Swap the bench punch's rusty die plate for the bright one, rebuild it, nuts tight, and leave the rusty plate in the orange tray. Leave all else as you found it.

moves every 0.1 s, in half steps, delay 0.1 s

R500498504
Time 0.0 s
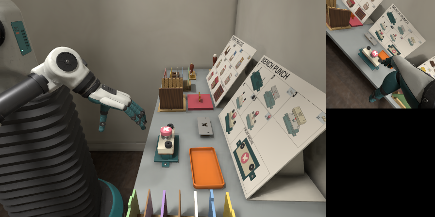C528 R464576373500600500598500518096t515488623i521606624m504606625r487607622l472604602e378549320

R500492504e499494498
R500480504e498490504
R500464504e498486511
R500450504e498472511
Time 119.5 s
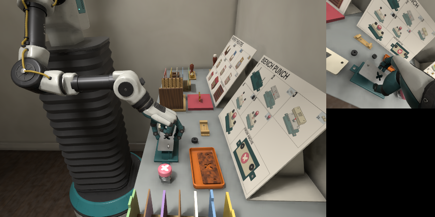C528 R496600389501600500600499491045t516517624i524577625m506576625r490543556l478541551e392544404

hold
hold
R499496501
R497496500
R497496500500498500500
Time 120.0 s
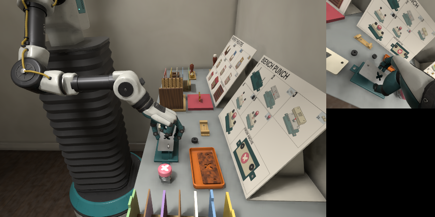C528 R495600389501600500600499491045t515517624i524577625m506577625r490543556l478541551e392544404

hold
R500496503
R503496503
hold
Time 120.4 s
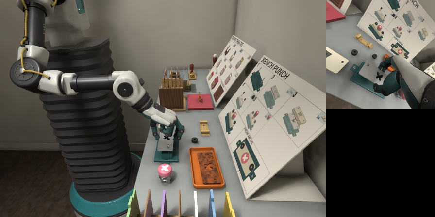C528 R495600389501600501600499492045t515517624i524577625m506577625r490543556l478541551e392543404

hold
hold
R499504501
R499512501
R500518503
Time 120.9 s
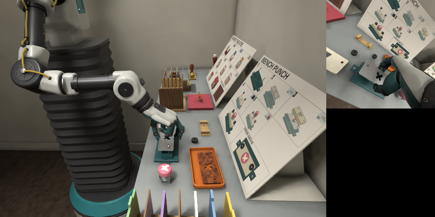C528 R495601389501600501600499492045t515517624i524577625m506577625r490543556l478541551e393544405

R500518503t500517497i499491499m500491498
R500510503t500506500i500497500m500497500
R499504501t500499500i500501500m500501500
Rt500497500i500503500m500503500
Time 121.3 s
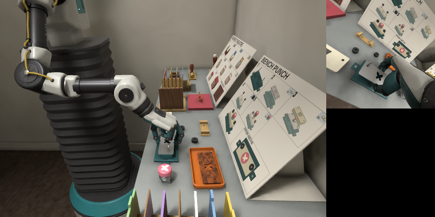C528 R496604389501600501600499492046t515516625i524577625m506577626r490543556l478541551e393545406

Rt500496500i500505500m500505500
Rt500495500i500506500m500505500r500498504l500499504
Rt500497500i500503500m500503500r500499503l500499503
Rt500499500r500498507l501498506
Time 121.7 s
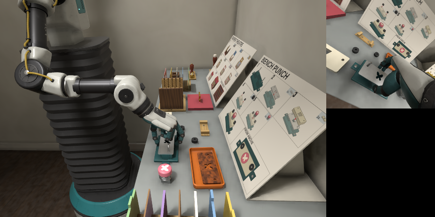C528 R495605389501600501600499492056t515511625i524583625m506582626r490542558l478541552e393545406

R500486503r500499504l501500503
R500464503l500500503
R500440511t500497500i500502500m500503500r500500502l500500502
R499424528r500500502
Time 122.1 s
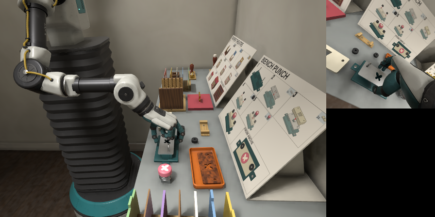C528 R495601389501600500600499492057t515511624i524583625m506583626r490540562l478540557e392543404

R499432557i500502500r500500502
R498458585t500499500r500500502l501500501
R496486606r500500502
R497496613l501500501
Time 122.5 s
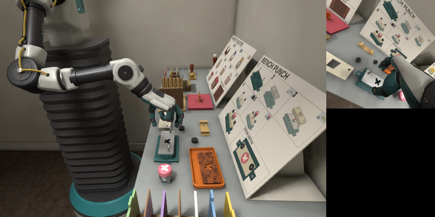C528 R495590401501600500600499492062t515508624i524585625m506585626r490540565l479540558e390548410

R497498613
R497498613500498503500
R496512603
R498534582
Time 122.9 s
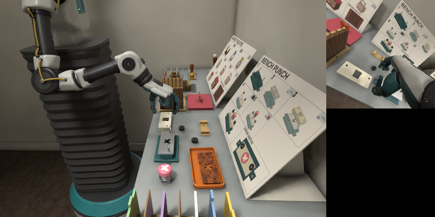C528 R495590423500600500600500492062t515508624i524585625m506585626r490540566l479539559e393558435

R497552552
R499548525
R500532506
hold
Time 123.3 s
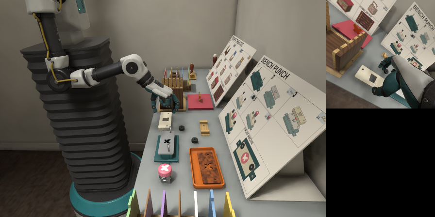C528 R494599432500600500600500492062t515508624i524585625m506585626r490540566l479539559e392560445

hold
R500498503
hold
R500500503
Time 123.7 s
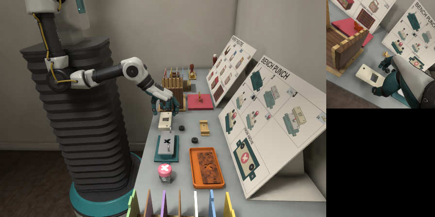C528 R494600432500600500600500492062t515508624i524585625m506585626r490540566l479539559e392560445

R501510501
R501524501
R500532503
R500530503499500499500
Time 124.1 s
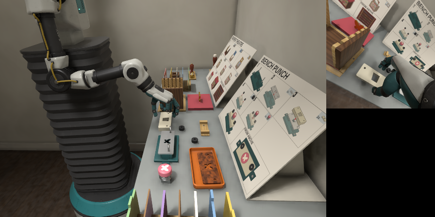C528 R494604432500600501600500492062t515508624i524585625m506585626r490540566l479539559e392560446

R500526503
R500520503
R501512501
hold
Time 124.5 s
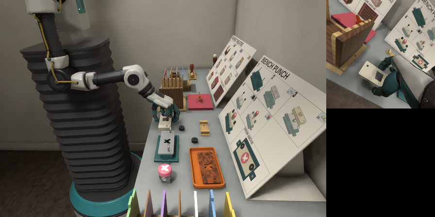C528 R494609433500600500600500492062t515508624i524585625m506585626r490540566l479539559e392560446

hold
Rt500506500i500494500m500494500
Rt500512500i500488500m500488500
Ri500488500m500488500
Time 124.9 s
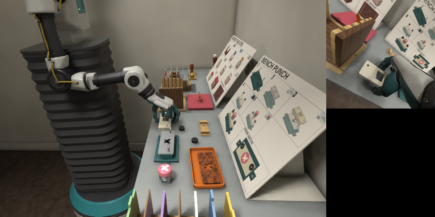C528 R495609432500600500600500492052t515513625i524579625m506580626r490540566l479539559e392560446

Rt500501500i500499500m500499500
Rt501509499i499497500m500498499r500500499l500500499
R499498501t502520496i499493498m500493497r500500497l500500497
Rt502526494i499488498m500489496
Rt502523495r500500497
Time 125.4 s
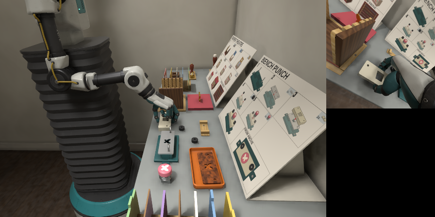C528 R494609432500600500600500492045t515517624i524577625m506577625r490540564l479540557e392560446

Rt501525494i499485497m499486496r500500497l501501498
Rl501501498
Rr500500497l501501498
Rr500500497l500500498
R500484503
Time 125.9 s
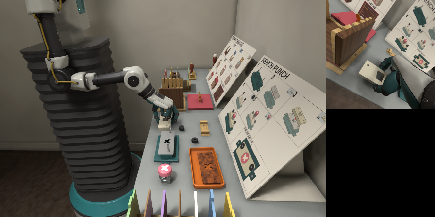C528 R494609432500600500600500492045t515517624i524576625m506576625r490540560l479541554e392560446

R500462503t502526494i498486498m500487497r500501497l500500498
R501432501
R500406500
R502402482r500501499l500501499
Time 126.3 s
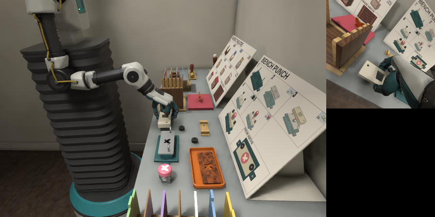C528 R494601432501600500600499492045t515517624i524576625m506576625r490541557l479541552e392560445

R501420449
R502450415
R504476394r499501499
R502492387500502500500
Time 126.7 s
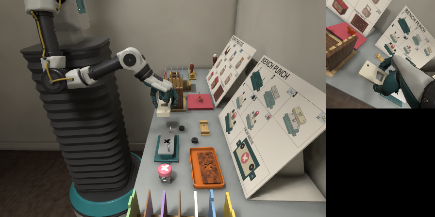C528 R495587421500600500600500493045t515517624i523576625m506576625r490542557l478542551e392555424

R502496387500502500500
R504500391
R504506397
R503516419
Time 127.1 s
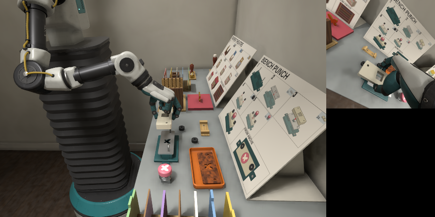C528 R495588398500600500600500492045t515517624i523576625m506576625r490542556l478542551e391542402

R501524452
R500524483
hold
R500500503
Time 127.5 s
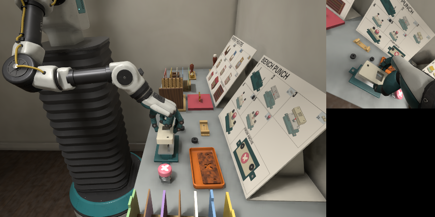C528 R495593389500600500600500492045t515517624i523576625m506576625r490542556l478542551e391540400

hold
hold
hold
R501500501500502500500
R501504501
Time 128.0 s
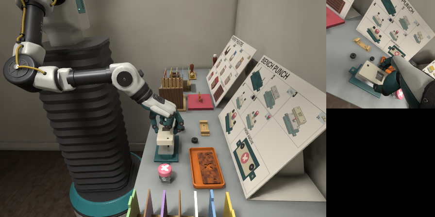C528 R495593389500600500600500492045t515517624i523576625m506576625r490542556l478542551e391540400

R501508501
R500508503
hold
R499498501500500500500
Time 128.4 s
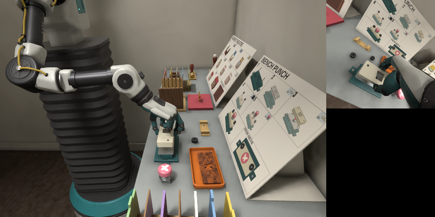C528 R496595389500600500600500491045t515517624i523576625m506576625r490542556l478542551e392542401

hold
hold
hold
R500502503
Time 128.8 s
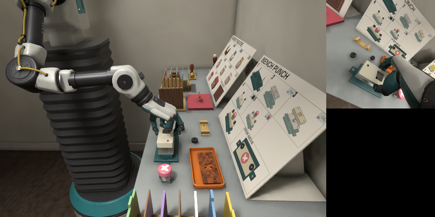C528 R495595389500600500600500491045t515517624i523576625m506576625r490542556l478542551e392541401

R500506503
R501510504
R501508501
hold
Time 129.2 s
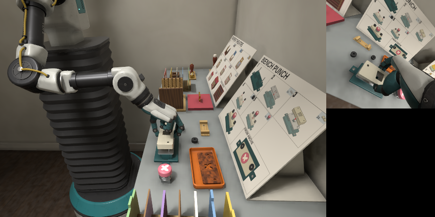C528 R496597389500600500600500491045t515517624i523576625m506576625r490542556l478542551e392543403

hold
R500496503
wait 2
R500504503
R500510503
R499514501
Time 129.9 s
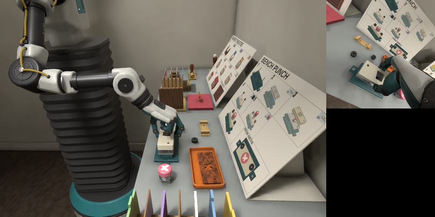C528 R496598389500600500600500491045t515517624i523576625m506576625r490542556l478542551e392543404

R499512501t501520496i500489498m499490498
R500508503t500507499i500496499m500497499
Rt500499500i500501500m500501500
R500498503t500497500i499503500m500503500
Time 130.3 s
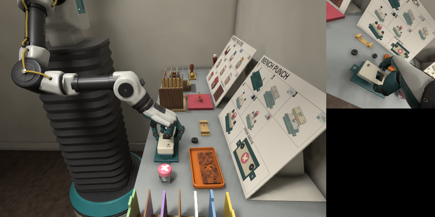C528 R496601389500600500600500491046t515516624i524576625m506577625r490542556l478542551e393544405

Rt500496500i500505500m500505500
Rt500494500i500507500m500507500r500500503l500499502
Rt500495500i500504500m500504500r500499504l501498505
Rt500498500r500500505l500499504
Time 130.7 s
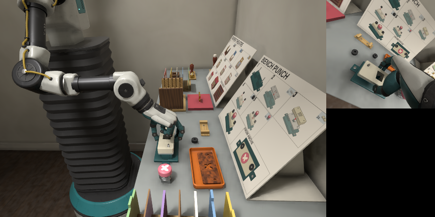C528 R495601389500600500600500491057t515511624i524583625m506583625r490542557l478541552e393544405

R500486503r500500504
R500468503r500500504l501499503
R507450513t500513500i500488500m500488500r500498505l501499504
R518442536t501507500i500497500m500497500r500499503l501499503
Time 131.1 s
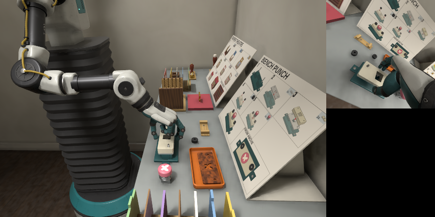C528 R496597389500600500600500491059t514510624i523583625m506583625r490541563l478539557e392543403

R531450562t500503500i500497500m500497500r500499502l500500502
R543470583t500503500i500495500m500495500
R549492594i500495500m500495500
R550500596499500501500i500495500m500495500
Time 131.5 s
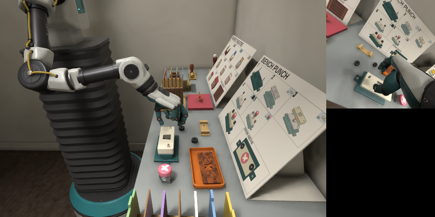C528 R502590402501600500600499491043t515517625i524575626m506575626r490540566l478539560e400550415

R542516582
R531538562t501511498i500494499m500494498r500500499l501500499
R516554537t500502500i500499500m500499500r501500500l501500500
R507546516t501508498i500495499m500495499r500500499l500500499
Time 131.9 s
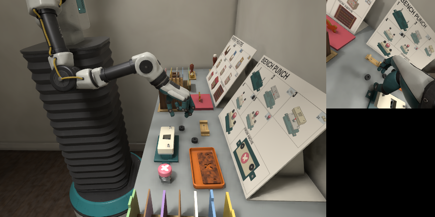C528 R510595416500600500600500491031t515525624i524570625m506570625r490540566l479539559e408556432

R501530504t500496501i500502501m500502501r500500501l500500501
R499512501
Ri500503500
hold
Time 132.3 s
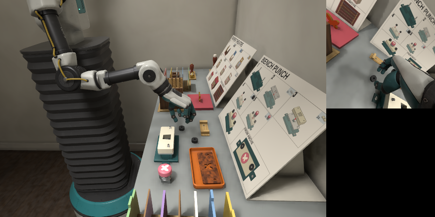C528 R510601417500600500600500491033t515523624i524571626m506571625r490540566l479539560e408557433

hold
R499510501
R499524501
R499532501
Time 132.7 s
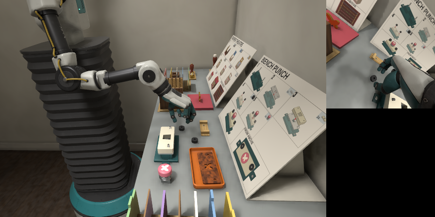C528 R510602417500600500600500491035t515522625i524572625m506571625r490540566l479539560e408557434

R500530503
R500524503
R500518503
R499510501
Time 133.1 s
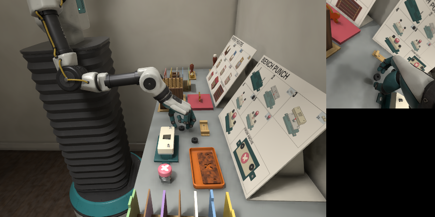C528 R510609417500600500600500491035t515522625i524572625m506571625r490540566l479539560e408557435

hold
hold
Rt500507500i500495501m500494500
Ri500489501m500489500
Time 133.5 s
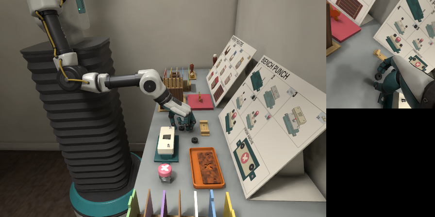C528 R510610417500600500600500491033t515523625i524571625m506570625r490540566l479539560e408557435

Ri500489500m500495500
Rt500505500m500494500
Rt500502500
Rt500506498i500496499m500496499r500500499l500500499
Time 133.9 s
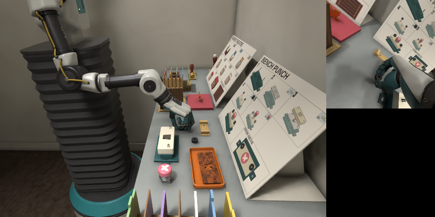C528 R510610417500600500600500491019t515528625i524562626m506563626r490540566l479539560e408557435

Rt501510497i499494498m500496498r500500497l501500497
Rt501512496i499493498
Rt501510497r500500497
Rt501511497i499493498m500495498r500500497l501500497
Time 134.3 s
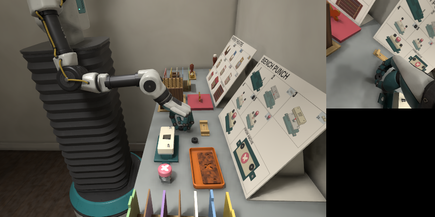C528 R510610417500600500600500491016t515530624i524561626m506561625r490540563l479539557e408557435

hold
Rr500500497
Rr500500497l500500498
hold
R500486503r500501497l500500498
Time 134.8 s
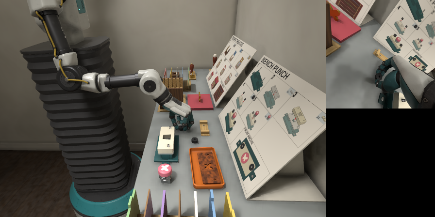C528 R510610417500600500600500491016t515530624i524561626m506561625r490540560l479539554e408557435

R500464503
R499436501
R497412500t502511497r500501499l500501499
R494410494500488500500
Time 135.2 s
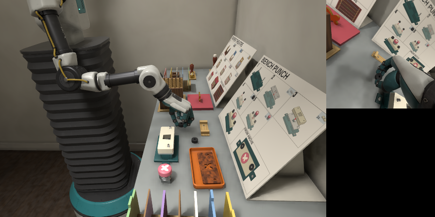C528 R510602417500600500600500491016t515530624i524561626m506561625r490541558l479539553e408557433

R489430486501470501500t502512497i498492498
R481456477501448501500t502514496i498491497m499494498r499501499l500501499
R479476473501432501500t502512497m500495498
R478488471500424500500t502514496r499501499l500501499
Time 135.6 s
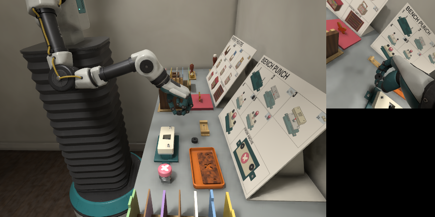C528 R508589414500600500599500515016t516530624i524561626m506560625r490542557l478541551e406551418

R477492470500422500500t502516495i498491497m500494497r500501499
R475496468501420499500l500501500
R477498467503420500500
R478502468503422500500m500495498
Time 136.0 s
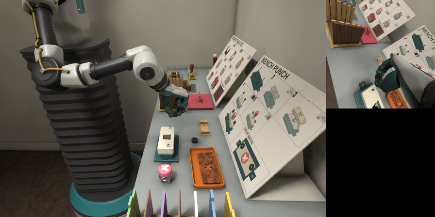C528 R503589408500600499577500563015t516530624i524561626m506560625r490543556l478542551e409541404

R481504474501428501500
R485512481500444500500
R489518488500468500500
R492518494500488500500t501513496i499492497m500496498
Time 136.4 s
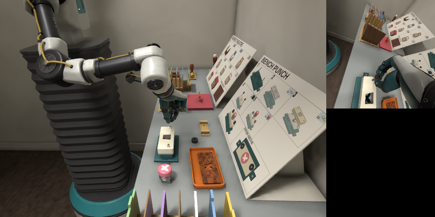C528 R500591402500600500543500590015t516530624i524561626m506560625r490543556l478542551e417538403

R496508498t500511497i499493498m500497499
hold
R499496501500500500500
hold
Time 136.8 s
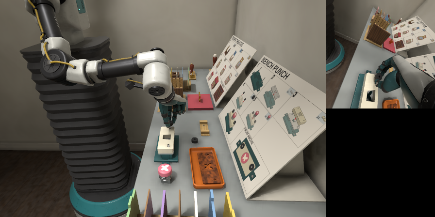C528 R499593402500600500541500591016t515530624i525561626m507561625r490543556l478542551e417538404

R499498501
R500502503
R500504503
R500506503
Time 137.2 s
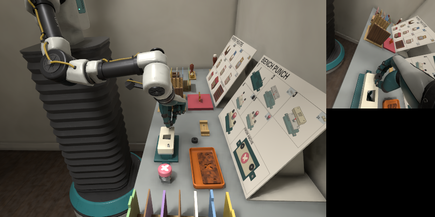C528 R499594402500600500541500591016t515530624i524561626m507561625r490543556l478542551e418539404

R497506503
R497506503
R499504501
R500502503
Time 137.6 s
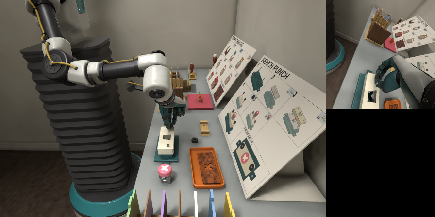C528 R499596402500600500541500591016t515530624i524561626m507561625r490543556l478542551e418539405

Rt502510498
hold
hold
hold
R497498500500540500500
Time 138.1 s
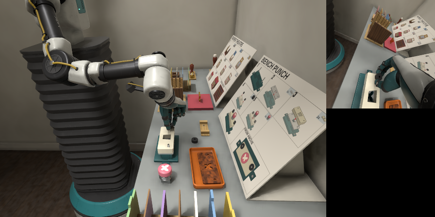C528 R499596402500600500541500591016t515530624i524560626m506561625r490543556l478542551e418539405

R497498500500580500500t503514496i498492497m499495498
R496498501500600500500t503515496i498491497m499494498
R496498501500596500500t503515495i498490497m500493497
R497498503500596500500m500493497
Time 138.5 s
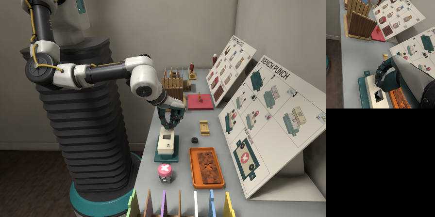C528 R499596402499600500584501554015t516531624i525561626m506561625r490543556l478542551e403541402

R498498504499596499500
R498498504499598499500
R498498504499602499500
R498498504500604500500
